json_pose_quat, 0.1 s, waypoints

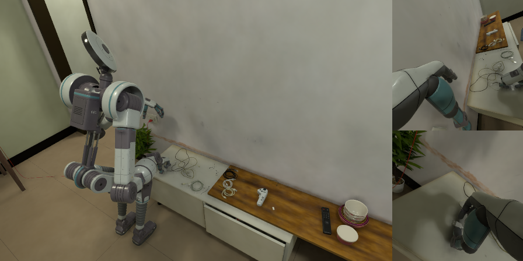R 336 -136 431, -1 0 -100, 100 4 -1, 15, tips 24 33 133, 26 83 135, 8 54 93. L 509 48 791, 0 -1 -100, -53 85 -1, 119, tips 21 13 152, 30 -130 154, 6 -130 154. Camera -727 -1204 1769, 68 47 -56, 52 -85 -9
{"right": {"position": [0.336, -0.136, 0.431], "rotation": [0.002, -0.693, -0.721, 0.002], "gripper": 0.015, "thumb": [0.024, 0.033, 0.133], "index": [0.026, 0.083, 0.135], "middle": [0.008, 0.054, 0.093]}, "left": {"position": [0.509, 0.048, 0.791], "rotation": [0.001, 0.276, -0.961, 0.004], "gripper": 0.119, "thumb": [0.021, 0.013, 0.152], "index": [0.030, -0.130, 0.154], "middle": [0.006, -0.130, 0.154]}}

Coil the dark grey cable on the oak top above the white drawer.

{"right": {"position": [0.336, -0.136, 0.430]}, "left": {"position": [0.509, 0.047, 0.790], "rotation": [0.000, 0.279, -0.960, 0.004]}}
